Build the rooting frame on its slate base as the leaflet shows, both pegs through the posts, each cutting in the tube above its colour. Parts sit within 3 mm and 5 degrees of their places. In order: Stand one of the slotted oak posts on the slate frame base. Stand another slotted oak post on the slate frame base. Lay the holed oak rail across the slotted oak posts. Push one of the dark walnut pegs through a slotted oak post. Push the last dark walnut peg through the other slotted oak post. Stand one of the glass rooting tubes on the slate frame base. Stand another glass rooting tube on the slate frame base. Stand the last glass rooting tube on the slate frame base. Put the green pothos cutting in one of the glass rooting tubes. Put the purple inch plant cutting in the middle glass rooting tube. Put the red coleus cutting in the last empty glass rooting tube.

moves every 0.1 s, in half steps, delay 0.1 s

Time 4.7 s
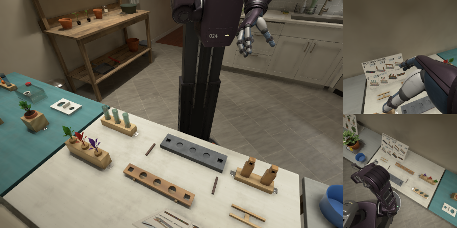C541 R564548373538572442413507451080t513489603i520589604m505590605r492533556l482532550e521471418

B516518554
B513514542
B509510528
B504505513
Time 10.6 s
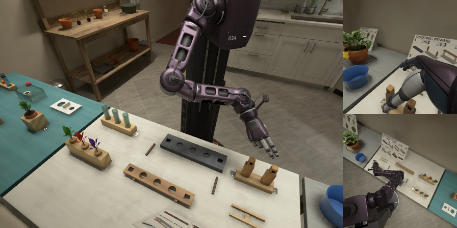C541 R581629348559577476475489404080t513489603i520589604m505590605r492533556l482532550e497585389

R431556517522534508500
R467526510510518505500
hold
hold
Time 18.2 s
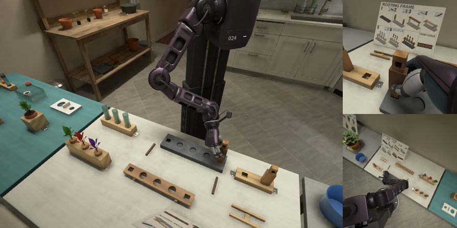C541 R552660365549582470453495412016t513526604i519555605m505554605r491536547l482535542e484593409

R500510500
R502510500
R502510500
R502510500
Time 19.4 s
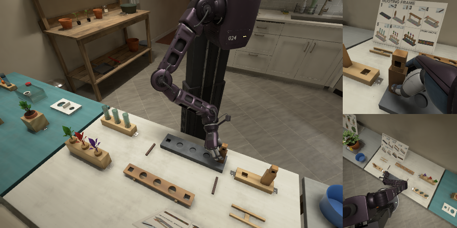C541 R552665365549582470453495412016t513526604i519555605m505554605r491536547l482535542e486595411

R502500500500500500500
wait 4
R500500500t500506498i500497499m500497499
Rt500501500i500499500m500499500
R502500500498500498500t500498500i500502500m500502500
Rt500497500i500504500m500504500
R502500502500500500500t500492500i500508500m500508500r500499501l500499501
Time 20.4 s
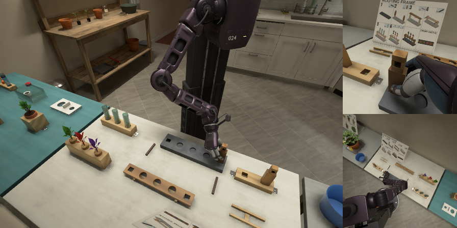C541 R551665365549582470453495412018t513524604i519555605m505555605r491536547l482535542e485595411

Rt500487500i500511500m500511500l501498502
Rr500499505l500499503
Rl501499505
Rt500498500
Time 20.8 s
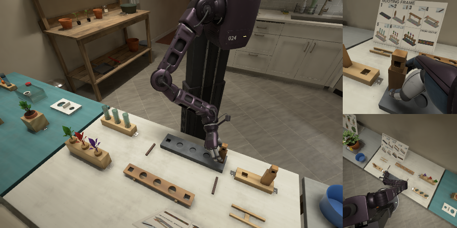C541 R551665365549582470453495412040t513513604i519566605m505566605r491535549l482534544e485595411

R500498500r500500502l500500503
R494488504r500500502
R487474509l500500501
R483454513r500500502
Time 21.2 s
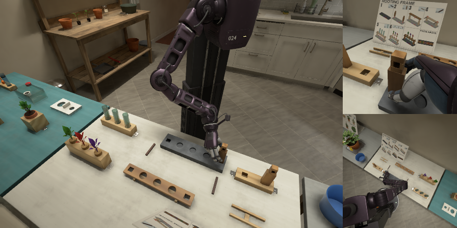C541 R551664365549582470453495412043t513511604i519567605m505567605r491534553l482534548e484595411

R487438509
R515430491502498498500l500500501
R544430469r500499501e509486465
R563438457502500498500e529496456
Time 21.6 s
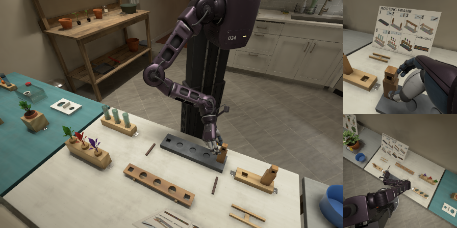C541 R551650365550582471454497411043t513511604i519567605m505567605r491534555l482533549e480589408

R570450449504500498500l501499500
R572478443
R573510441502498498500
R574532447e576524472
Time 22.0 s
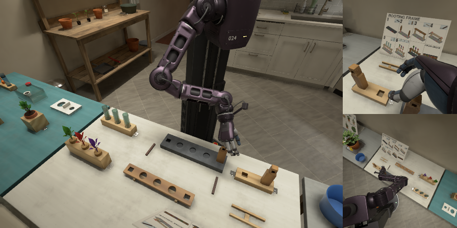C541 R563642355551582473454499411043t513511604i519567605m505567605r491533556l482533550e488591401

R575544455e582524478
R569544463
R558538472
R542528481
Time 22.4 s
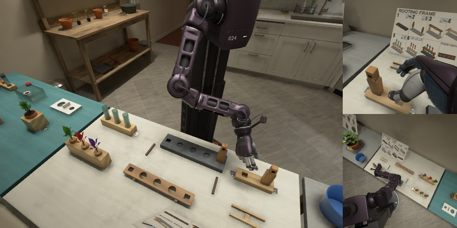C541 R579650344551582474455500411043t513511604i519567605m505567605r491533556l482532550e505596396

R527518488
R512508495
hold
R502498502
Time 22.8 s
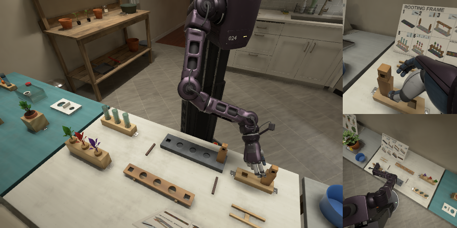C541 R586655341551582474455500411043t513511604i519567605m505567605r491533556l482532550e514598396

hold
hold
Re501512514
Re504524532
R502500502e509530543
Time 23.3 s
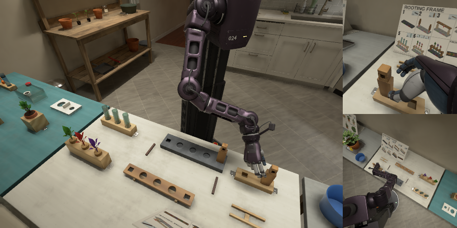C541 R586654341551582473455500411043t513511604i519567605m505567605r491533556l482532550e514599397

Re511532547
Re515530547
Re519528547
Re517522539
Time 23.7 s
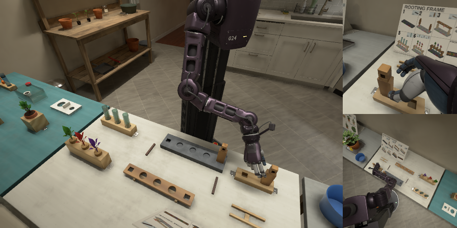C541 R586654341551582474455500411043t513511604i519567605m505567605r491533556l482532550e516605407

hold
hold
hold
R508510497t500505500i500495500m500495500
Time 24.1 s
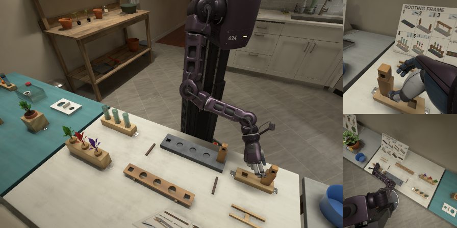C541 R586654341551582474455500411043t513511604i519567605m505567605r491533556l482532550e518608411

R517522493
R521528491t500505500i500495500m500495500
R521530491t500501500i500499500m500499500
R519526493t500506499i500497499m500497499r500501499
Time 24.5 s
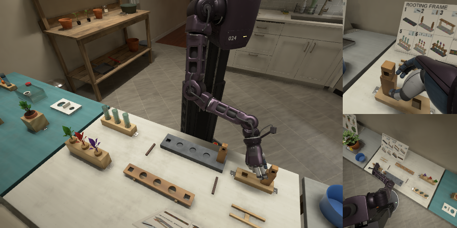C541 R588658340551582473455500411034t513516604i519563605m505562605r491533556l482532550e523608411

R514520495t500501500i500499500m500499500r500501500
R512516497t500505499i500497499m500497499r500500499
R510514497t500500501i501500500m501500500r500500501
R506508498t500505500i500498500m500498500r500500499
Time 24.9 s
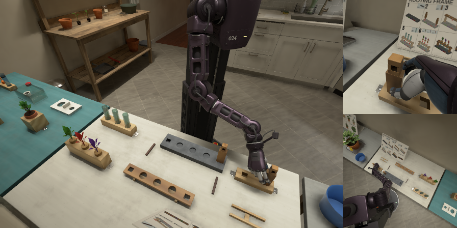C541 R591663338552582474455500411029t513519604i519561605m505560605r491534555l482532550e528608410

Rt500499501i500501501m500501501r500500501
Rt500505499i500497500m500497500r500500499
Rt500502500i500499500m500499500r500500501
Rt500504500i500496500m500496500
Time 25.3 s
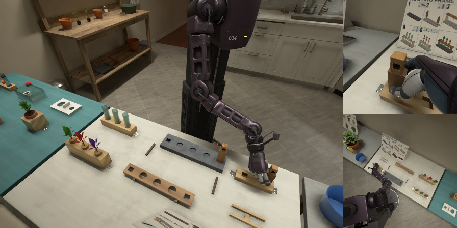C541 R592665338551582473455500411025t513521604i520560605m505559605r492534555l482532550e530608410

Rt500503500i500496500m500496500
Rt499504500i500495500m500496500
Rt499502500i500495500m500496500
Rt500501500i500499500m501500500
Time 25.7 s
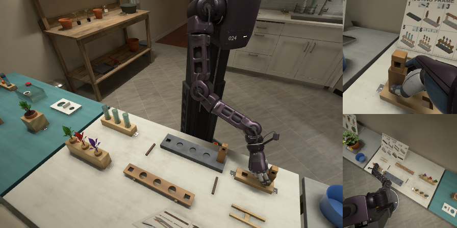C541 R592665338551582473455500411018t513524605i520555605m505555605r492534556l482532550e530608410

Rt501506498i500499499m500499499r500500499
Rt501511497i499497499m500497499r500500497l500500498
Rt501512496i499495498m499495498l501500498
R502496500t501511497i499494498m500494498l501500498
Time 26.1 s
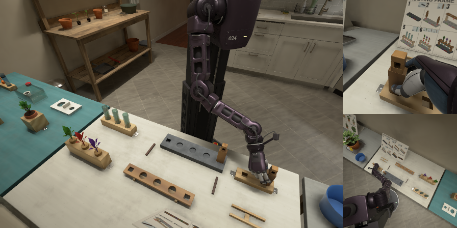C541 R592665338551582473455500411016t513526604i520555605m505555605r492534555l482532549e530608410

R502488500r500500498l501500498
R502476500m500494498r500500498
R500468502r500500498l500500498
R500464502
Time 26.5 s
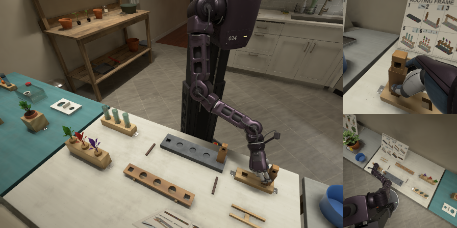C541 R592662338551582473455500411016t513526604i520554605m506554605r492534552l483533547e529608410

R502466502r500500498l500500498
R502470502
R502480502
Rr500501498l500501499
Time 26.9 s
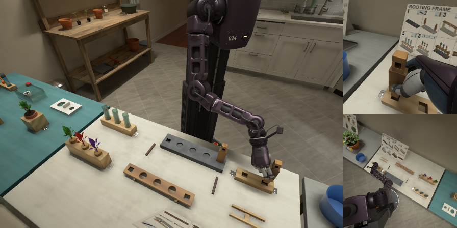C541 R592655338551582473454500411016t513526604i520554605m506554605r492533550l482533545e526608410

hold
hold
R486492503
R466486505e460498501
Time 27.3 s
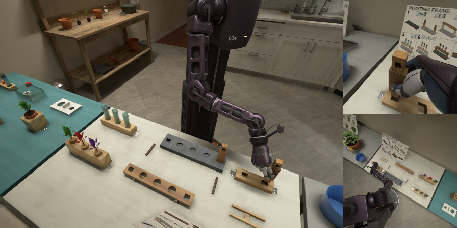C541 R592654338551582473455500411016t513526604i520554605m506554605r492534548l482534544e526608410

R441478510e433496505
R421474512e417494512
R404476517e402488519
R396482520e398480523
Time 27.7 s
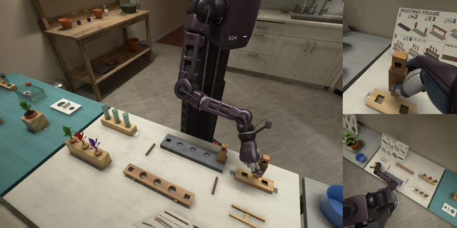C541 R577649340551582473454500411016t513526604i520554605m506554605r492534548l482534544e513607411

R394490524e400474529
R394498526e403468531
R396508526e409464533
R396514528e417460536
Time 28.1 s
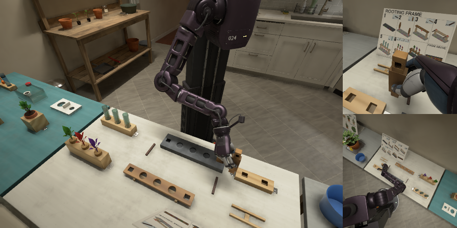C541 R553648345551582473454500411016t513526604i520554605m506554605r492534548l482534544e491602417

R396516528e425456537
R395518530e431454537
R397518531500502502500e439454536
R395518532t502511497r500501499l500501499
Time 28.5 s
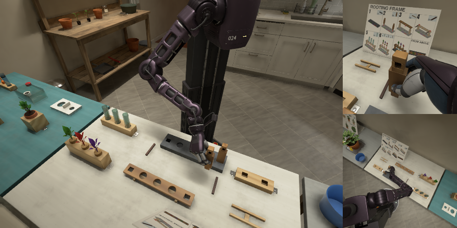C541 R530652351551582473454500411016t513526604i520554605m506554605r492534548l482534544e474592425

R399516539
R406514551
R415510568
R428506581i500495499r499501499l500501500e476470580
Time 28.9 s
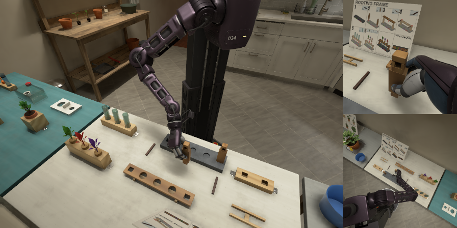C541 R508655361551582473454499411016t513526604i520554605m506554605r492535547l482535543e463583435

R445502592498502502500e487476591
R459500599
R465496600
R471496594
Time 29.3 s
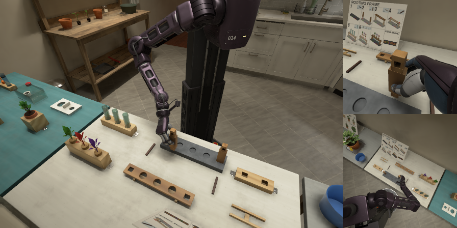C541 R496655381550582472454499411016t514526604i520554605m506554605r491536547l482535542e460577454

R481504573500502502500
R486512551
R494520524
R499522508500500500500
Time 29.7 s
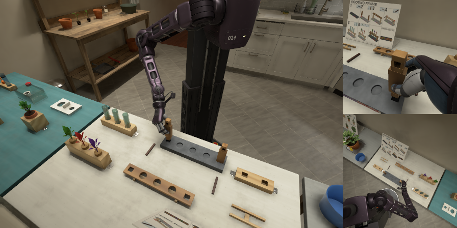C541 R491656396549582472453498412016t514526604i520554605m506554605r491536547l481535542e465575474

R502514500
hold
hold
hold
hold
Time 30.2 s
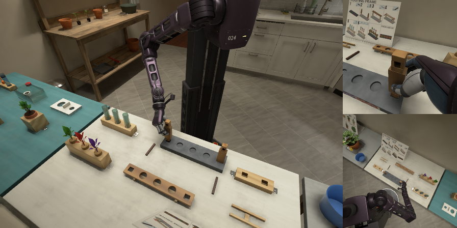C541 R491659396549582472453498412016t514526604i520554605m506554605r491536547l481535542e469578476

hold
R504500496
hold
R502500496
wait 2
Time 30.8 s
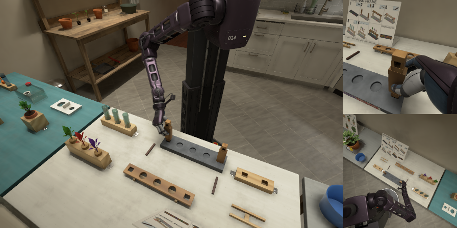C541 R492659396549582472453498412016t514526604i520554605m506554605r491536547l481535542e468578475

hold
R500502498498498500500
R500506498496496500500
R502508500
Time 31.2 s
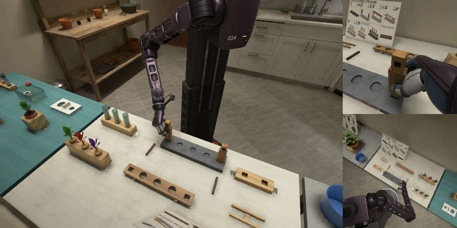C541 R491659395550582472454497411016t514526604i520554605m506554605r491536547l481535542e469579476

R502508500
R502510500
R502510498
R502510498
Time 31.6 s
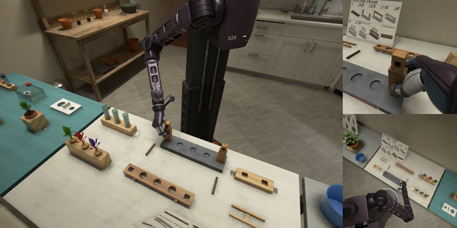C541 R491661395550582471455496411016t514526604i520554605m506554605r491536547l481535542e472582477

R502510500
R502510500
R502510498
R502510498
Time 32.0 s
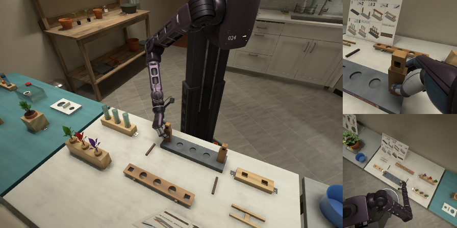C541 R491664396550582471455497411016t514526604i520554605m506554605r491536547l481535542e475584478

R502508500
R502504500
R502500498
hold
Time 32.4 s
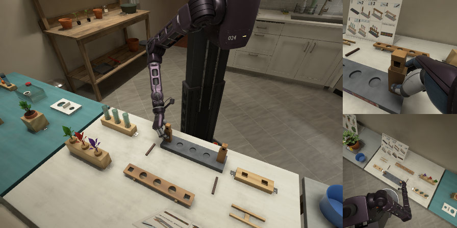C541 R491665396550582471455496411015t514526604i520554605m506554605r491536547l481535542e476586478

hold
hold
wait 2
Rt500509497
R502500498498500498500t500504499i500498499m500498499
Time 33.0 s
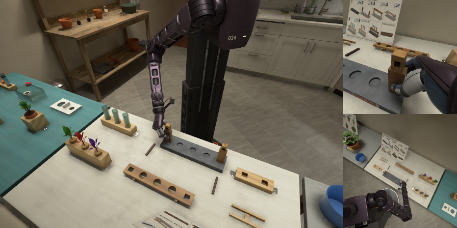C541 R491665395550582471455496411016t514526604i520554605m506554605r491536547l481535542e476586478

Rt500499500i500501500m500501500
Rt500498500i500503500m500503500
Rt500496500i500505500m500505500
Rt500486500i500513500m500513500r500499503l500499503
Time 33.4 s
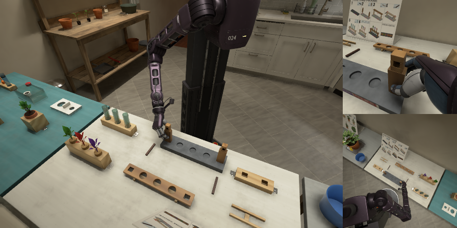C541 R491665395551581471455496411019t514524604i521556605m506555605r491536547l481535542e477587478

Rt499488500i500510500m500511500
Rr500499506l501498504
Ri499502500r500500503l500499502
R500498500r500500502l501498503
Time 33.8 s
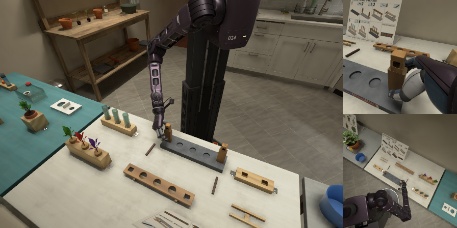C541 R491665395551581471455496411042t513512604i521567605m506567605r491535550l481534546e477587478

R494486504r500500502
R483474507t500495500i500505500m500505500l501499502
R466470503504500504500t500487500i500513500m500513500r500500502
R452478492506500506500
